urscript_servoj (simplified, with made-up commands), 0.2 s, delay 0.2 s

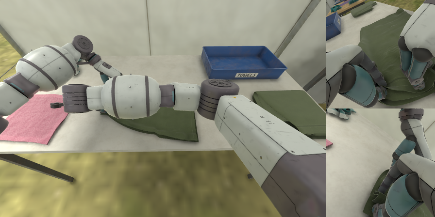R joints 98 0 -88 98 24 -97 91, 645 288 24, 11 0 -99, 99 2 11, 13, tips 21 35 153, 23 82 155, 8 54 93. L joints 91 44 -60 74 107 -88 -67, 751 259 24, -19 -1 -98, 7 100 -2, 0, tips 23 -53 151, 29 -71 154, 6 -68 153. Torso joints 392. Base. Head 0 52. Camera 224 -1 536, 62 0 -78, 0 -100 0
right: servoj([1.7115, 0.0043, -1.5441, 1.7072, 0.4268, -1.6911, 1.5900])
right: rq_move(227)
right: set_thumb([0.021, 0.035, 0.153])
right: set_index([0.023, 0.082, 0.155])
right: set_middle([0.008, 0.054, 0.093])
left: servoj([1.5932, 0.7763, -1.0526, 1.2967, 1.8754, -1.5302, -1.1651])
left: rq_move(255)
left: set_thumb([0.023, -0.053, 0.151])
left: set_index([0.029, -0.071, 0.154])
left: set_middle([0.006, -0.068, 0.153])
set_torso([0.392])
set_base([0.000, 0.000, 0.0000])
set_head([-0.0013, 0.9009])

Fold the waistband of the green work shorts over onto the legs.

right: servoj([1.7088, 0.0048, -1.5453, 1.6942, 0.4288, -1.6809, 1.5830])
right: rq_move(255)
right: set_thumb([0.024, 0.056, 0.147])
right: set_index([0.026, 0.061, 0.148])
right: set_middle([0.008, 0.054, 0.087])
left: servoj([1.5920, 0.7741, -1.0555, 1.2910, 1.8731, -1.5314, -1.1671])
left: set_thumb([0.024, -0.070, 0.144])
left: set_index([0.029, -0.057, 0.148])
left: set_middle([0.006, -0.064, 0.151])
set_base([0.000, 0.000, 0.0001])
set_head([-0.0027, 0.9009])
